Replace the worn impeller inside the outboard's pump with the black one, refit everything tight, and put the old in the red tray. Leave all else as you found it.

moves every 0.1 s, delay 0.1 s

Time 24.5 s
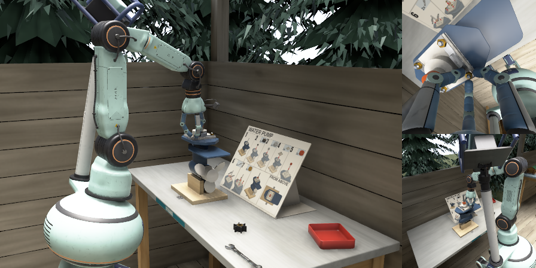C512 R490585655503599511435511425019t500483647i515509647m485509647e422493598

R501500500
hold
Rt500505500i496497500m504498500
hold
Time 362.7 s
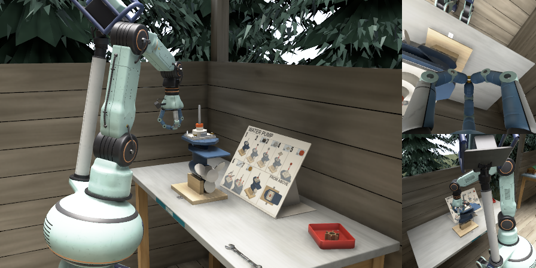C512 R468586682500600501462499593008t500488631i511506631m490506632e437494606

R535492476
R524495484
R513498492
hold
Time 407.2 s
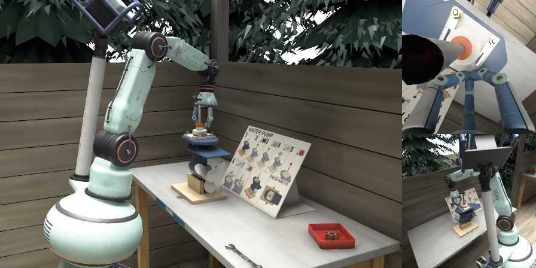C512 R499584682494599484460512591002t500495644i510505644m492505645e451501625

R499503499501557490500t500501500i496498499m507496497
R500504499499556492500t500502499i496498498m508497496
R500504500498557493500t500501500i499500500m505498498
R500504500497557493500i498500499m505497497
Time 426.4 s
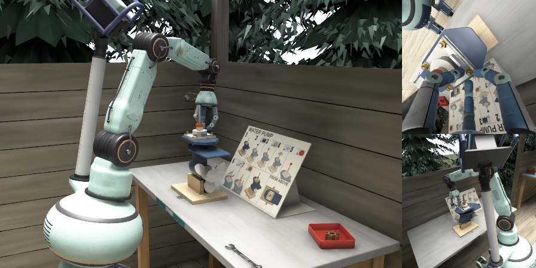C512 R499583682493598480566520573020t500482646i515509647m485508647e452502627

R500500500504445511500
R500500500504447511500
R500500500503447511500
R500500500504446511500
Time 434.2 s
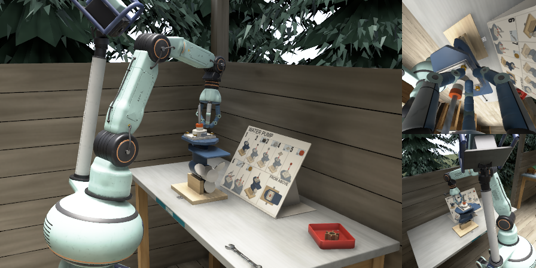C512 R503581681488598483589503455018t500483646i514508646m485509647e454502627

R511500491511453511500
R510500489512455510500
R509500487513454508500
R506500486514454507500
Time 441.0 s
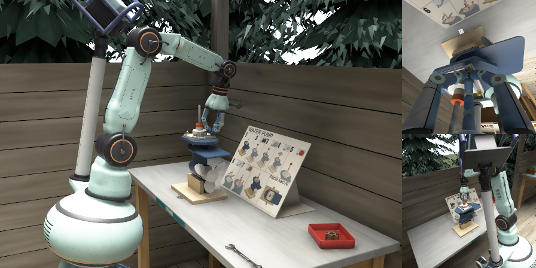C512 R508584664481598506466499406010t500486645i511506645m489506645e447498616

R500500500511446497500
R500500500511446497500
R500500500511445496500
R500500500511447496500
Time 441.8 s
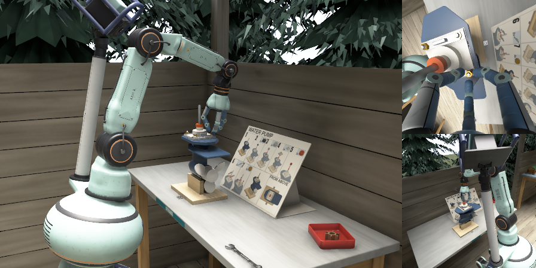C512 R508583664480598507595521476020t500482647i516509647m485509647e448498616

R500500500511446497500
R500501500510446497500
R500501500510446496500
R500500500511446496500
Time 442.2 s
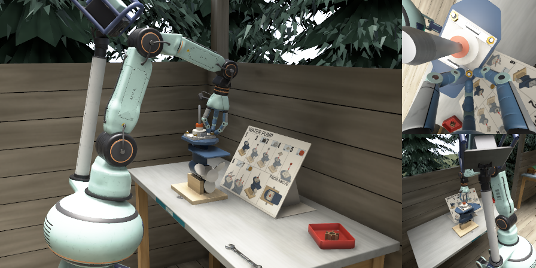C512 R508583664480598506583513555020t500482647i516509647m485509647e448498616

R500500500511446497500
R500500500511446497500
R500500500511446496500
R500500500511445496500
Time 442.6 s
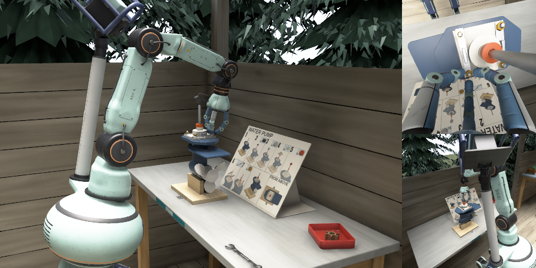C512 R508583664480598507515496599020t500482647i516509647m485509647e448498616

R500500500510447496500
R500500500510446496500
R500500500511446497500
R500500500511445497500
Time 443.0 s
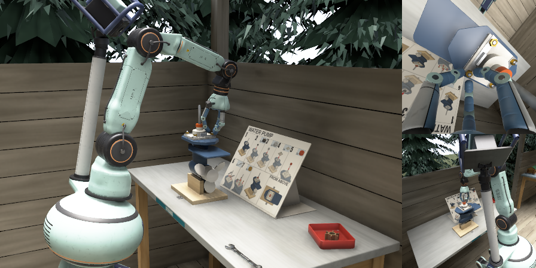C512 R508583664480598506439483577020t500482647i516509647m485509647e448498616

R500500500511446496500
R499500500510447496500
R499504500507448493500
R498507501505452490500
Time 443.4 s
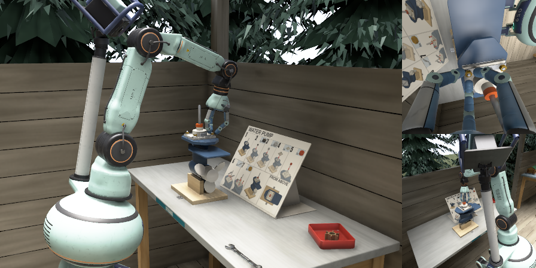C512 R508584664481598506402481506020t500482647i516509647m485509647e448498616

R498504501503471492500
R499501500501489496500
Rm500502500
hold
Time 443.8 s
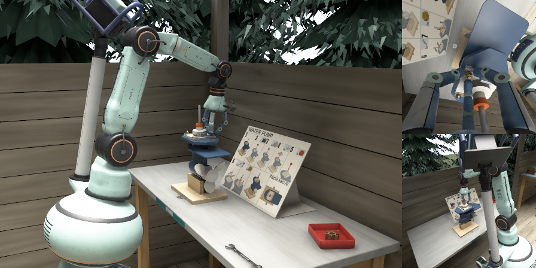C512 R508585664489599504405490470019t500482647i516509647m485507646e445497615

Rm500503500
hold
Rt500506500i496498500m504501501
Rm504500501
Rt500506500i496498500
Rt500504500i496497500m500501500
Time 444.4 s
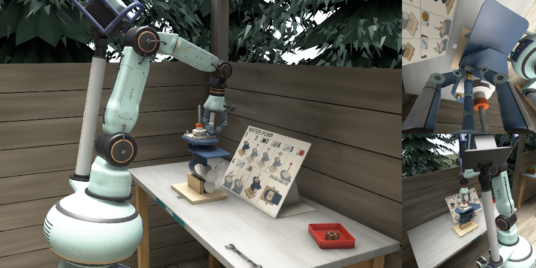C512 R507585664489599504405490470014t500486647i513508647m486507647e445497615

Rt500502499i499500500m502500499
Rt500506497i494497497m508497497
Rt500510494i489494493m513494493
Rt500511495i488493493m514493493
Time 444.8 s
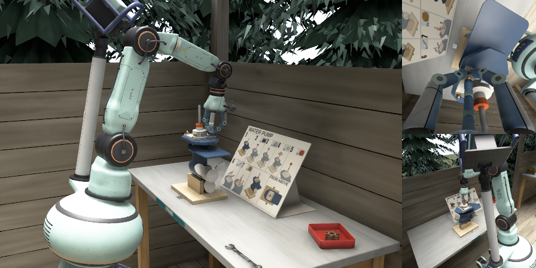C512 R508585664489599504405490470011t500488647i512507647m487506647e445497615

R500500500500503501500t500509496i490495495m512494494
R499500500497522501500t500507496i491496495m511495494
R499500500495543501500
R499500500494553502500t500508496i489496494m510493494
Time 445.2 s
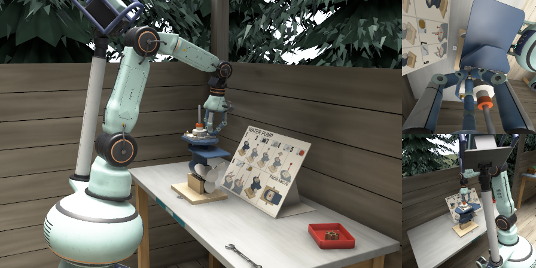C512 R507585664489599504401489493009t500489646i511505646m489507646e445497615

R500500500494555502500t500509496i488496494m510491494
R500500500493555502500t500511495i487496493m511490493
R500500500494554502500i486495493
R500500500494554502500m511490493
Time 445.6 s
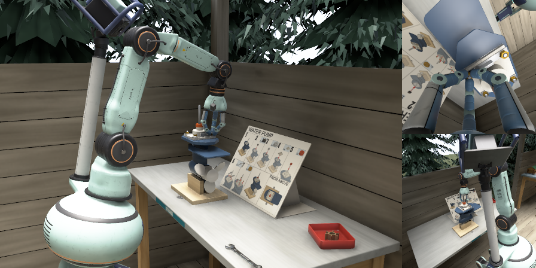C512 R507585664489599503427489568008t500489646i511506646m490507646e445497615

R500500500494556502500
R500501500494555502500
R500502500494553503500t500510495i490498496m509490494
R501503500493554507500t500506497i495500498m503495498
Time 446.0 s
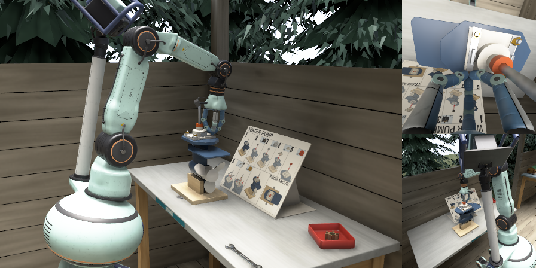C512 R507584664488599504512497599000t500495644i508504645m492504644e445497615

R501504500494553510500t500501499i495497497m506498497
R501504500493554508500t500502499i494497496m507497497
R500504500491554505500t500504498i493496495m508497496
R499504500490554500500i492496495m509496496
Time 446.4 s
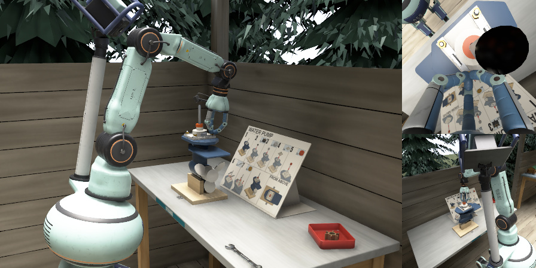C512 R508584664481598506573510567000t500494644i508504645m492503644e448498616

R498503500489553496500t500506497i491495495m510496495
R498503500490553497500
R499504500492554500500
R500504500494555502500
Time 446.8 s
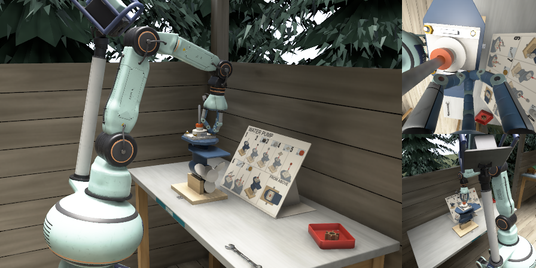C512 R507584664488599504599512491000t500493644i508504644m492503644e445497615

R500504500494555502500
R500504500493556502500
R500504500493555502500
R500504500493554502500
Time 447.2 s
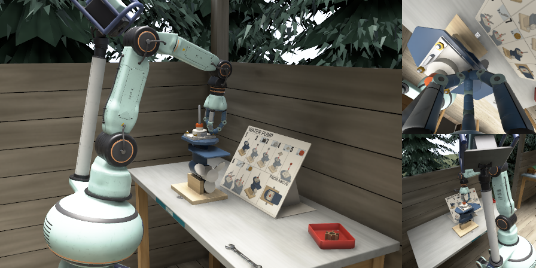C512 R507584664488599504551509415000t500493644i508504644m492504644e445497615

R500504500494554502500
R500504500494554502500
R500504500493554502500
R500504500493555502500
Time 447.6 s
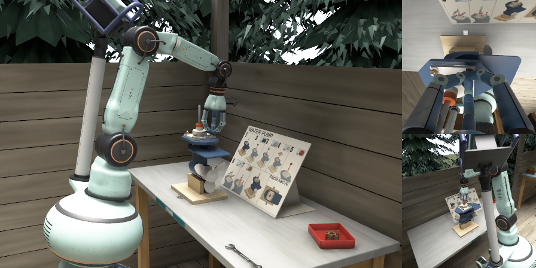C512 R507584664489599504482502402000t500494644i507504644m492504645e445497615

R500504500494551502500
R500504500496531502500
hold
hold
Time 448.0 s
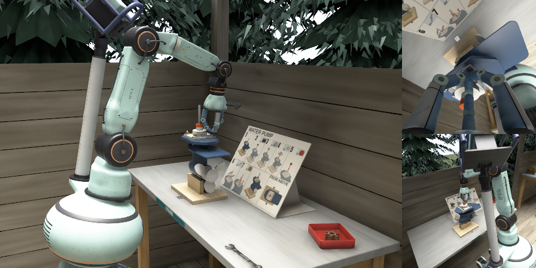C512 R507584664488599504430495428000t500494644i507505644m492504645e445497615

R500504499500500500500
hold
hold
R500502500
R500501499500496501500t500501499i495497497m506497496
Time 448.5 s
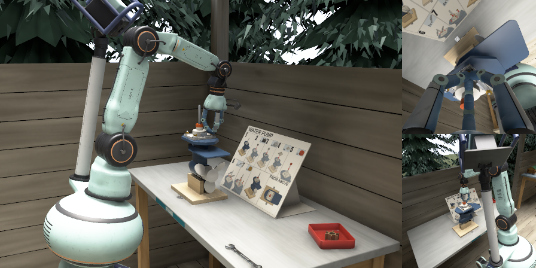C512 R507584664489599504430495429000t500494644i507505644m492504645e445497615

R501499499505478504500t500494501i502501500m498501500
R502497499509458506500t500489502i507504502m493504501
R503497499511448503500t500489503i508505503m492505503
R501499500511446499500t500494502i506504502m494504502
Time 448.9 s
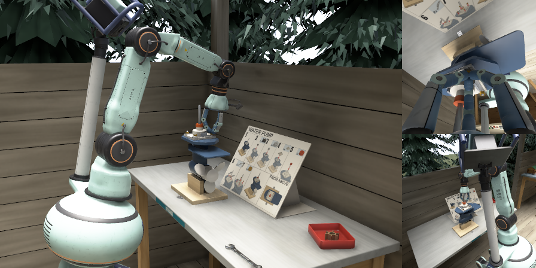C512 R508584664482598506456498410006t500489645i509505645m491505645e447498616

R500500500511446497500
R500500500511445496500
R500500500511446496500
R500500500511445496500
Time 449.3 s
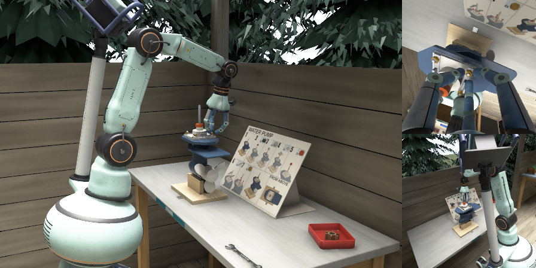C512 R508583664480598507546515412019t500482647i515509647m485509647e448498616

R500500500510447497500
R500500500510446497500
R500500500511446497500
R500500500511446497500
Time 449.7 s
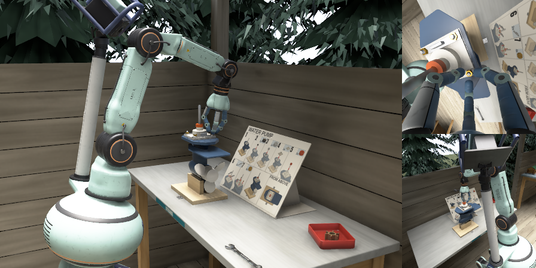C512 R508583664480598506592521466019t500482647i515509647m485509647e448498616

R500500500511446496500
R500500500511446496500
R500500500511447497500
R500500500510447497500
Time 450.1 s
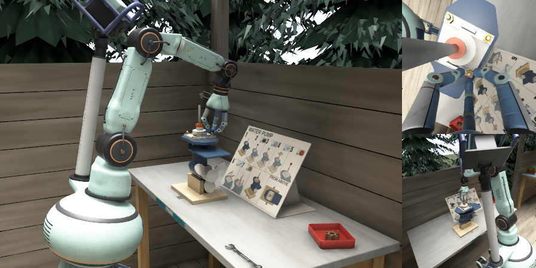C512 R508583664480598507587514547019t500482647i515509647m485509647e448498616

R500500500510447496500
R500500500511446496500
R500500500511446497500
R500500500511446497500
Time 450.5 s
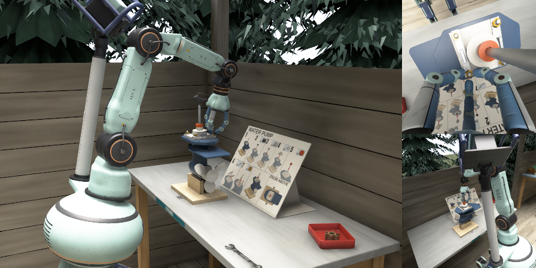C512 R508583664481598507526498597019t500482647i515509647m485509647e448498616

R500500500510447496500
R500500500510447496500
R500500500511445497500
R500501500511447497500
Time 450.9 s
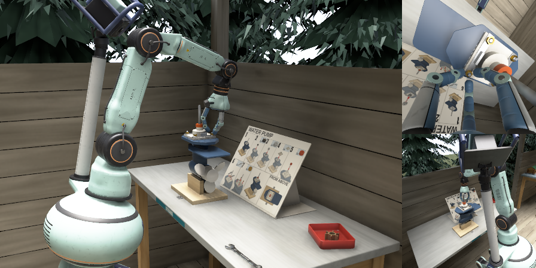C512 R508583664480598506447484583019t500482647i515509647m485509647e448498616

R500501500511446496500
R500500500510447495500
R499503501507448493500
R498507501505452490500
